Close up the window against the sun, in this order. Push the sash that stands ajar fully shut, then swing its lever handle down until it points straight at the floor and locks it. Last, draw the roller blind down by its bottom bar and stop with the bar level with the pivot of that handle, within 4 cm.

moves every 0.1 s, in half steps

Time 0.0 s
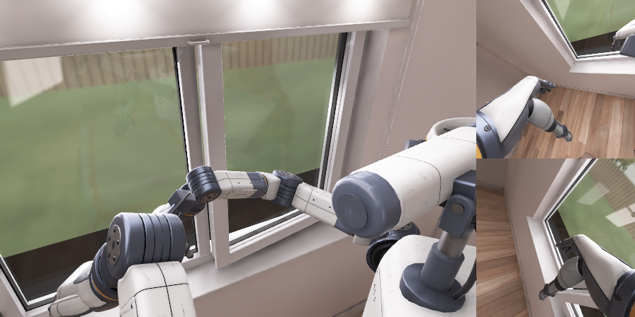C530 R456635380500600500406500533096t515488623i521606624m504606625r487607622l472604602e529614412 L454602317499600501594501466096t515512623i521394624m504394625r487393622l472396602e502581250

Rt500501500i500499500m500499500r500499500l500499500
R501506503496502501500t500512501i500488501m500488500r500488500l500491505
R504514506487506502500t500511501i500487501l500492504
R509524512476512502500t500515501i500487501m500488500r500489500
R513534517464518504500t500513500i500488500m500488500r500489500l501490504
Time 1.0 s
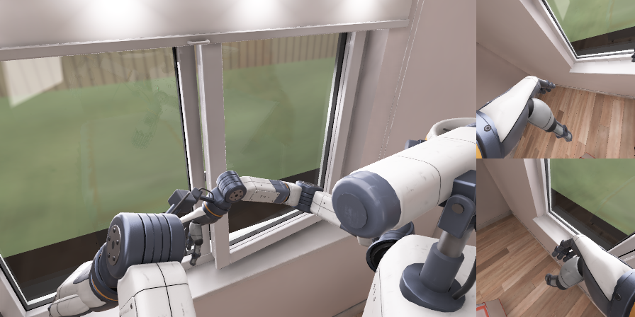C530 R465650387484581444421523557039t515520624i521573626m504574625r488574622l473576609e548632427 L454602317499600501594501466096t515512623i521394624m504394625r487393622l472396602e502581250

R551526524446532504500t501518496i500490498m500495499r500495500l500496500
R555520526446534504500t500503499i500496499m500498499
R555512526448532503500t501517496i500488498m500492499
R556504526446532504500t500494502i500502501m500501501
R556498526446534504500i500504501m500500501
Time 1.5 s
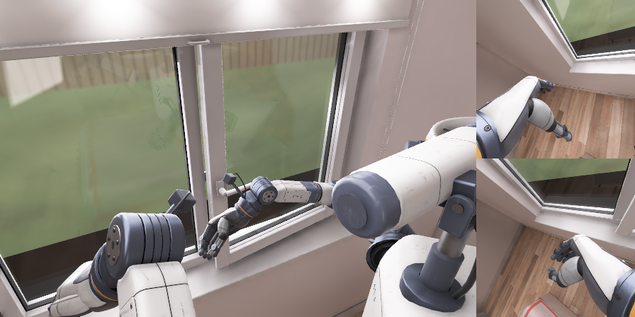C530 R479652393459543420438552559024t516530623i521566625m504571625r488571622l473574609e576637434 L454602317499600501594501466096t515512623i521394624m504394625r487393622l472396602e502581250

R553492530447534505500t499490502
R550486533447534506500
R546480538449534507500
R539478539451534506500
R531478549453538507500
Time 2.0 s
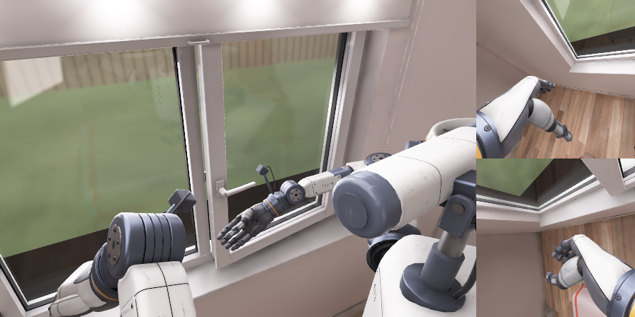C530 R491646403432502427453576546033t515522624i521571625m504571626r488571622l473574609e600615434 L454602317499600501594501466096t515512623i521394624m504394625r487393622l472396602e502581250

R527482563455544507500
R526486575457550506500
R526492582460552505500
R525500585463554504500
R523510585465554502500
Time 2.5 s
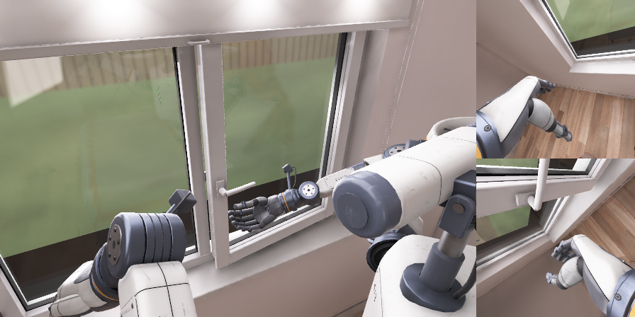C530 R496643424409480465467588534033t515522624i521571625m504571626r488571622l473574609e610606430 L454602317499600501594501466096t515512623i521394624m504394625r487393622l472396602e502581250

R524518587468556501500
R527524586472558501500
R530528587476560502500
R533530586480562503500
R536530579483560505500
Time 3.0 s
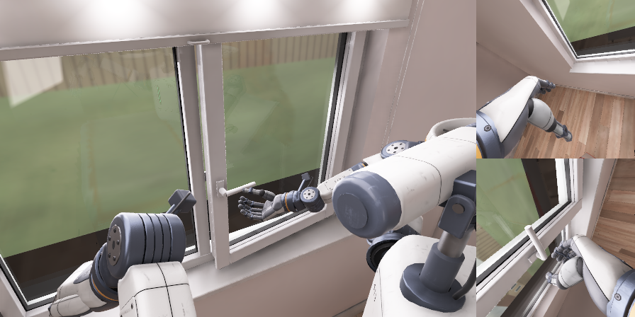C530 R505650453408476530483595525033t515522624i521571625m504571626r488571622l473574609e609603430 L454602317499600501594501466096t515512623i521394624m504394625r487393622l472396602e502581250

R541530570487560508500
R537524558489554513500
R533520546492548516500
R523512531497536516500
R513504517499522510500
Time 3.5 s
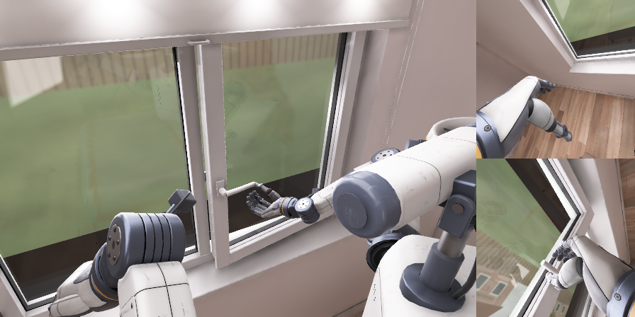C530 R514655467432470567482595524033t515522624i521571625m504571626r488571622l473574609e605611433 L454602317499600501594501466096t515512623i521394624m504394625r487393622l472396602e502581250

R507500509500512506500
hold
hold
hold
R490496509
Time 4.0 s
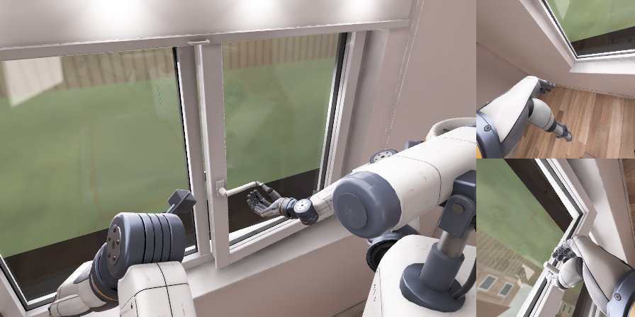C530 R515655468435469569481595525033t515522624i521571625m504571626r488571622l473574609e604612433 L454602317499600501594501466096t515512623i521394624m504394625r487393622l472396602e502581250

R481494519
R474494525
R474498527
R483512519
R490526511
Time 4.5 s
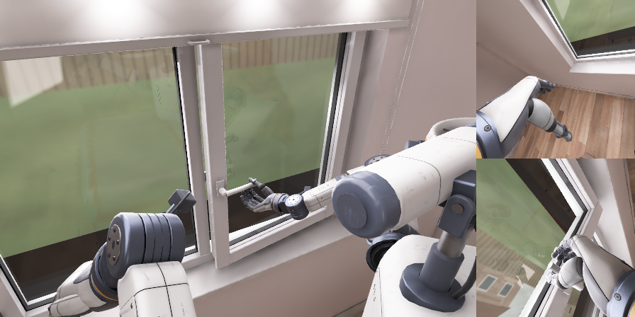C530 R508656474435469569481595525034t515522624i521571625m504571626r488571622l473574609e602617434 L454602317499600500594501466096t515512623i521394624m504394625r487393622l472396602e502581250

R491530514500504500500
R486524521500506500500
R481516529498508499500t501508500
R476512536496510499500t501512500
R478510539498510499500t501515499
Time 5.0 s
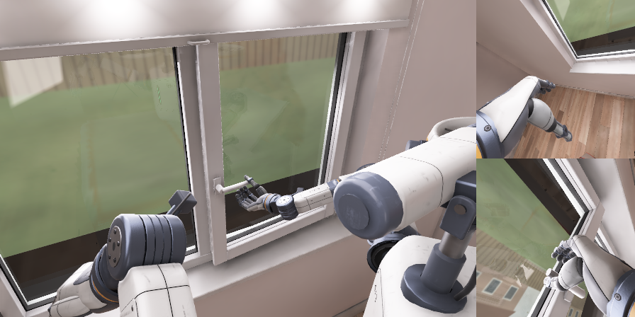C530 R504658480440468573482595527043t514513625i521571625m504571626r488571622l473574609e596624435 L455602316499600501594501466096t515512623i521394624m504394625r487393622l472396602e502581250

R479510535498510499500t501517499
R484512526t501518498
R492512516498504499500t501519497
R496512511t501520497
R497514509t502521496
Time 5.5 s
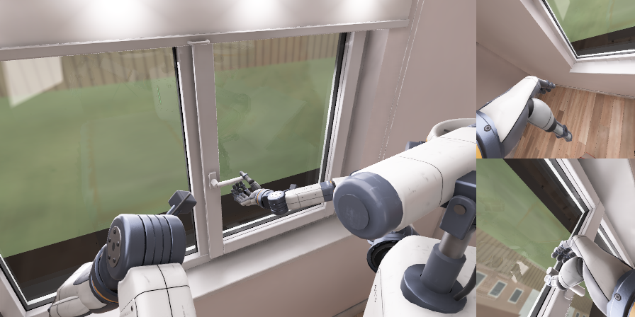C530 R500658486443468576483595528039t514517625i521571625m504571626r488571622l473574609e592629436 L455602316499600501594501466096t515512623i521394624m504394625r487393622l472396602e502581250

R497516509t502521496
R496516511t502521496
Rt502522496
Rt502522496
Rt502522496
Rt502523496
R500522506t503523495
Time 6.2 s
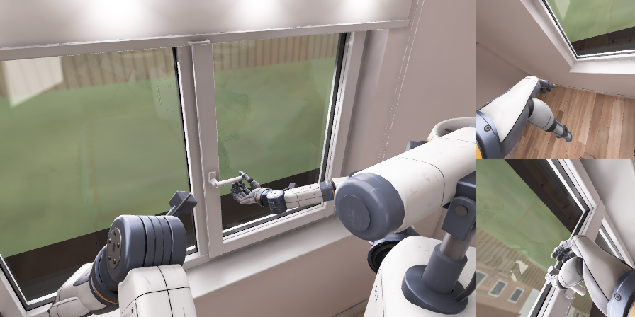C530 R500657487443467575483594528036t514520625i521571625m504571626r488571622l473574609e591629436 L455602316499600501594501466096t515512623i521394624m504394625r487393622l472396602e502581250

R499530504496500501500t503523495
R497540503494500506500t503523495
R493548502489500513500t503524495
R492556499483502519500t502527494
R489564496479502524500t503532494
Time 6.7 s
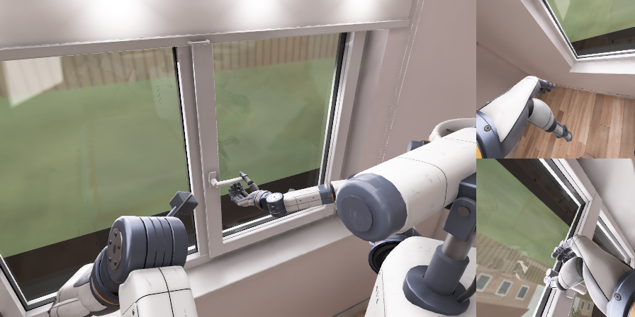C530 R499660487448465578471593522042t515514625i521571625m504571626r488571622l473574609e590631435 L455602315499600501594501466096t515512623i521394624m504394625r487393622l472396602e502581250

R484568492477502528500t503534493
R479566488475504529500t503535493
R475564487474504527500t503537492
R472560484472502526500t503537491e479526494
R470558483472502526500
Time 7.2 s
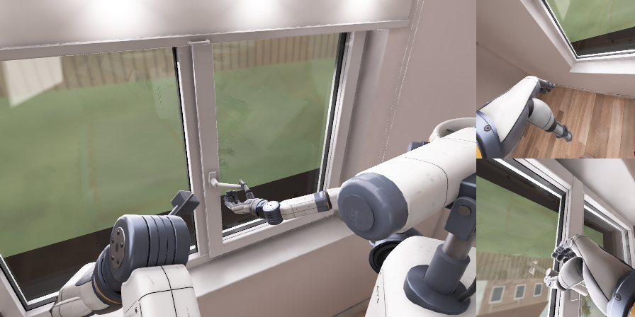C530 R496668485461470587447585505041t515515625i521571625m504571626r488571622l473574609e587637434 L455602316499600501594501466096t515512623i521394624m504394625r487393622l472396602e502581250

R466554482472502526500t503537491
R462554480469500527500
R459550477469498527500
R457546476470498525500
R454542475472498526500
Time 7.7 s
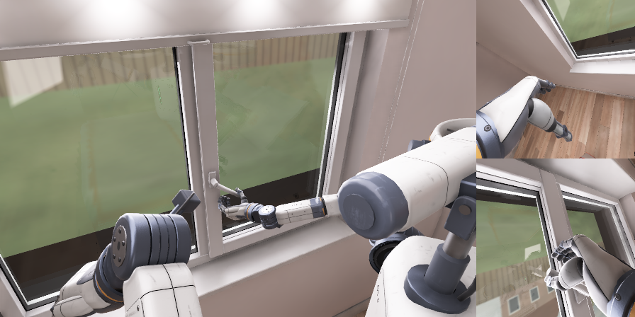C530 R491675482470483594427568488040t514516625i521571625m504571626r488571622l473574609e584642433 L456602316499600501594502466096t515512623i521394624m504394625r487393622l472396602e502581250

R452538472471496528500
R451534472471496528500
R447530470473494529500
R445528470475494529500
R445524470474494531500
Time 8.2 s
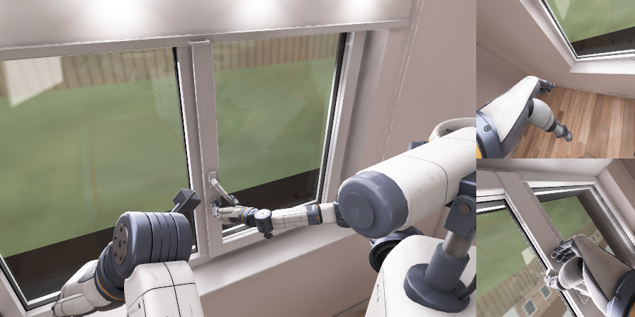C530 R484679479472497596412542476040t514516625i521571625m504571626r488571622l473574609e581649430 L456602316499600501594502466096t515512623i521394624m504394625r487393622l472396602e502581250

R443518469478494532500
R442514467480494533500t502535492
R444510467482494532500
R445506470485494531500
R449502471487496525500
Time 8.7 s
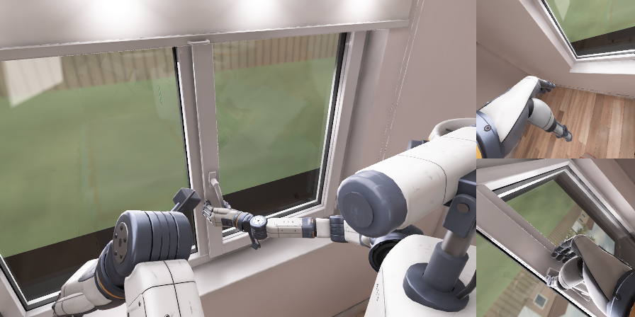C530 R476680475471503596405511470039t514517625i521571625m504571626r488571622l473574609e577659423 L456602317499600500594501466096t515512623i521394624m504394625r487393622l472396602e502581250

R454500473491496520500
R460500475493496514500t503534492
R464500476494496511500
R464498476
R462498476498494506500
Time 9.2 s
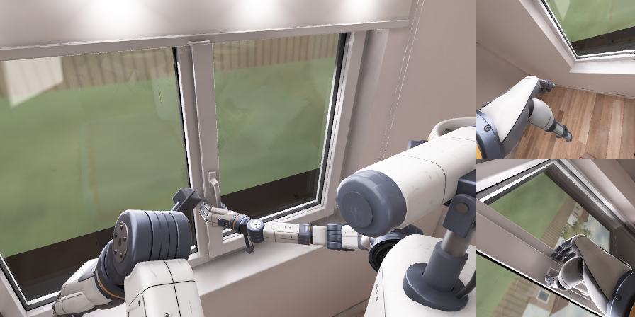C530 R473680474470505595404501470039t514517625i521571625m504571626r488571622l473574609e574664418 L456602317499600500594501466096t515512623i521394624m504394625r487393622l472396602e502581250

hold
hold
Rt503533493
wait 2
R469498478
R468498478
hold
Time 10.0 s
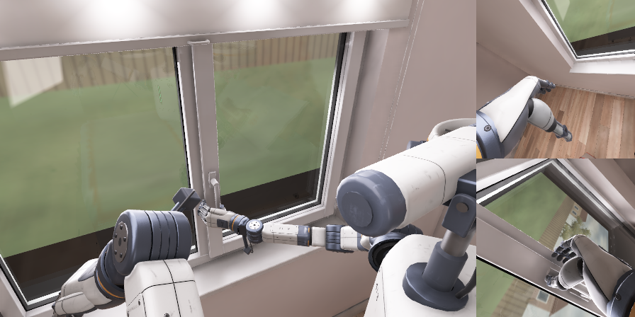C530 R472680473470505595405499470039t514517625i521571625m504571626r488571622l473574609e573665417 L456602317499600500594501466096t515512623i521394624m504394625r487393622l472396602e502581250

hold
Rt503533493
hold
hold
R469498478
R468498476
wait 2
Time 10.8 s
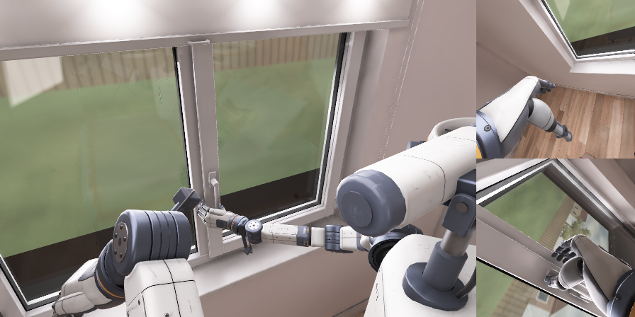C530 R471680473470505595405499470040t514516625i521571625m504571626r488571622l473574609e572665417 L456602317499600500594501466096t515512623i521394624m504394625r487393622l472396602e502581250

R483498483
R499498485
R517492481497498503500
R530484468495498507500
R533468437495496513500t501519494
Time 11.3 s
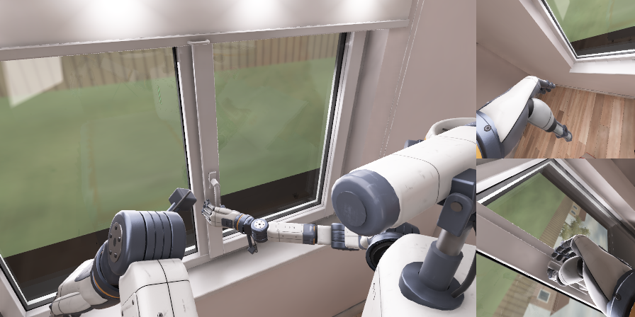C530 R477679472469506595405497469023t516532624i521571625m504571626r488571622l473574609e580664419 L454602317499600500594501466096t515512623i521394624m504394625r487393622l472396602e502581250

R527450408493496519500t500514495e551498499
R519428411489498524500t500510496
R515414440485500529500t499486504
R512404460484498533500t499479505
R510398472486498533500t499481504
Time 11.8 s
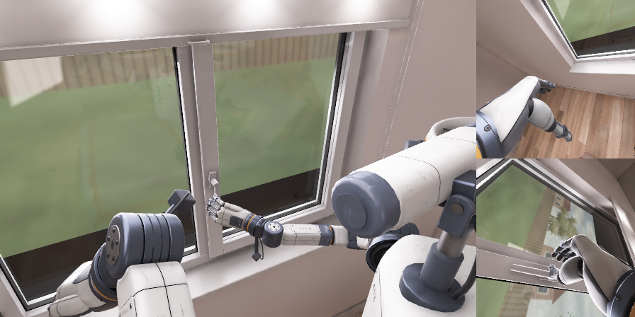C530 R482662455465509593409475468017t516538622i521571625m504571626r488571622l473574609e590663419 L454602317499600501594501466096t515512623i521394624m504394625r487393622l472396602e502581250

R506392477486498533500t499489502
R502394482486498533500
R503394486486498533500e481490512
R504398489485498531500t500499500
R503394486485498531500
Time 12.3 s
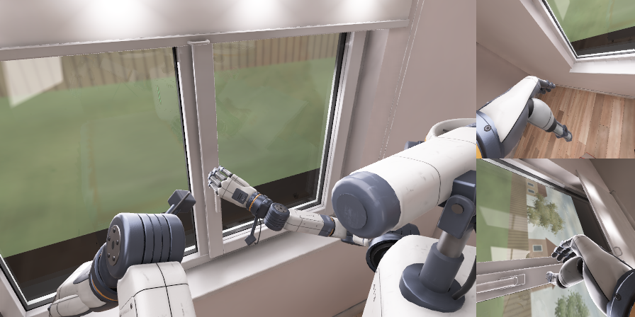C530 R484634450460510591422444473033t515523625i521571625m504571626r488571622l473574609e586661422 L454602317499600500594501466096t515512623i521394624m504394625r487393622l472396602e502582250

R501396485487500531500
R501396485487500529500
R502396488487500529500
R502396488487500529500
R501396485488500528500e427476502
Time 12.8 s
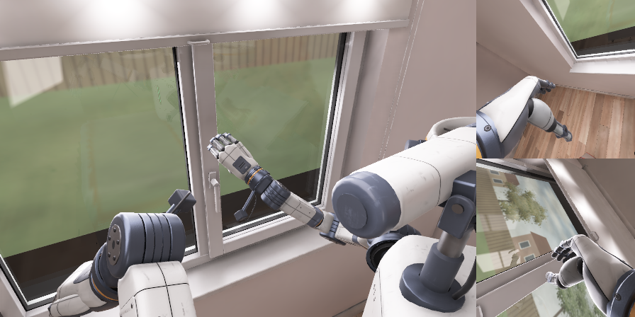C530 R484602446457511589443419483033t515523625i521571625m504571626r488571622l473574609e570658422 L454602317499600500594501466096t515512623i521394624m504394625r487393622l472396602e502582250

R499396485488500528500e422468500
R498396487488500528500e417462494
R498398487489502526500e417458489
R498398487489502526500e418450486
R498396487489502526500e420442480
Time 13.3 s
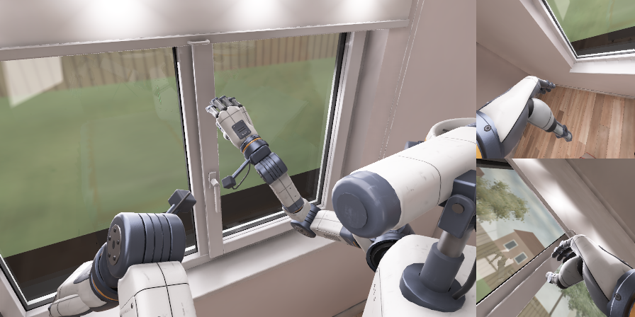C530 R483574442455511588465407494033t515523625i521571625m504571626r488571622l473574609e547647420 L454602317499600500594501466096t515512623i521394624m504394625r487393622l472396602e502581250

R498396487489502526500e424434475
R498396489489502526500e433428474
R495398490489502524500
R495400496491502524500
R492404504492502523500
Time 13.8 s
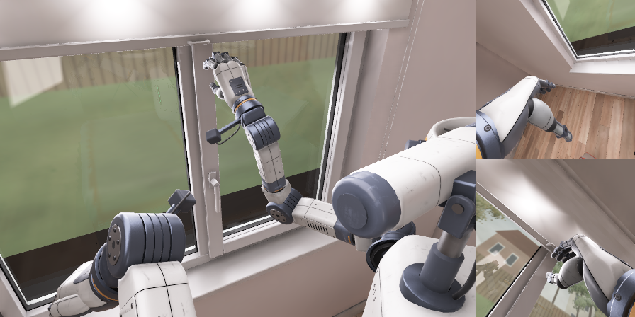C530 R482545439454510588487401505033t515523625i521571625m504571626r488571622l473574609e529627412 L454602317499600500594501466096t515512623i521394624m504394625r487393622l472396602e502581250

R486420514493502519500
R486438522495502513500
R488464523497500508500
R491482520499500504500
hold
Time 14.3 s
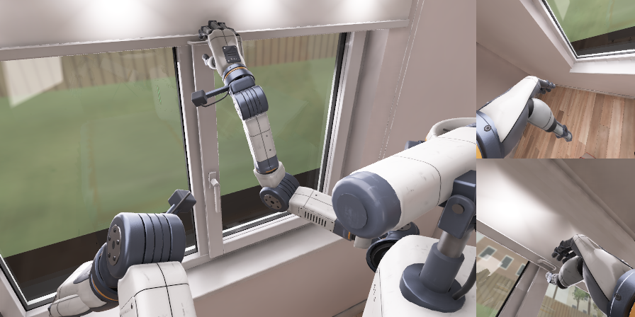C530 R479531443454510588497401510033t515523625i521571625m504571626r488571622l473574609e526614408 L454602317499600500594501466096t515512623i521394624m504394625r487393622l472396602e502581250

R499498504
hold
hold
R491498514t500506500i500495500m500495500r500495500l500495500
R482496527
R484498528i500495500m500494500r500494500l500495500
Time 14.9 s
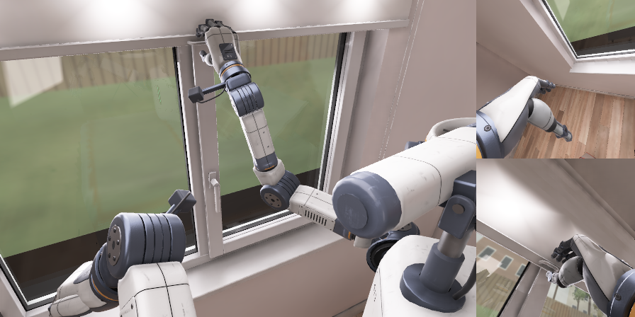C530 R477530446454510588497400510028t515525625i521569625m504569626r488569622l472571609e526612408 L454602317499600501594501466096t515512623i521394624m504394625r487393622l472396602e502582250

R488500521t500505500i500495500m500494500r500494500l500495500
R493500514t500505500i500495500m500494500r500494500l500495500
R497502509i500495500m500494500r500494500l500495500
Rt500505500i500495500m500494500r500494500l500494500
Rt500505500i500495500m500494500r500494500l500494500
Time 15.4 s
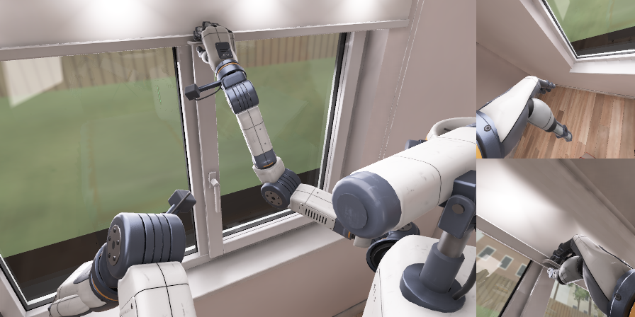C530 R475530450454510588497400510011t515533625i521560626m504559626r488559622l472563609e526612409 L454602317499600501594501466096t515512623i521394624m504394625r487393622l472396602e502582250

Rt500505500i500495500m500494500r500494500l500494500
Rt500505500i500494500m500494500r500499499l500494500
R500508500t500505500i500494500l500494500
R500518500t500502499i500497500m500498499r500497499l500494500
R498532499t501506498i500497499m500497498r500498499l501495500
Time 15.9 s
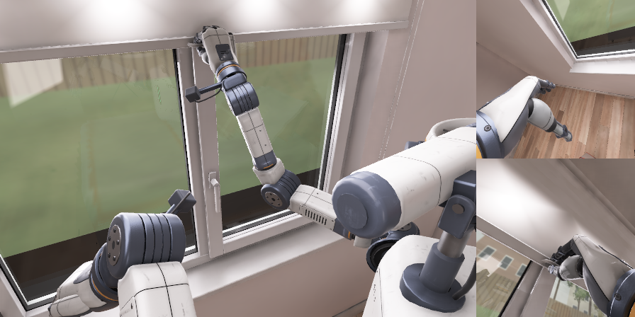C530 R475531450454510588497400509000t515538625i521554626m504553627r487558622l472554610e526614409 L454602317499600501594501466096t515512623i521394624m504394625r487393622l472396602e502582250

R498548499498500499500t501511496i499495497m500496497r501497499
R498566499t502514494i499493496m500495497r501497499e514556515
R498580499498500499500t501513495e518568515
R499590497498502499500t501513495i500493497m501494497l500499500
R499602497497502497500t501512496i500493498
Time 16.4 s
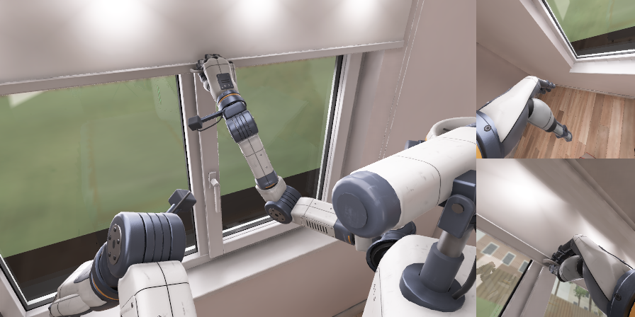C530 R475548451454511588497401510000t515541624i521553625m503553625r487557622l473550610e530630412 L454602317499600500594501466096t515512623i521394624m504394625r487393622l472396602e502582250

R499606497r500496498
R499604496496500499500
R499604496496500499500
R498604495497502497500e543572492
R498604495e546564491
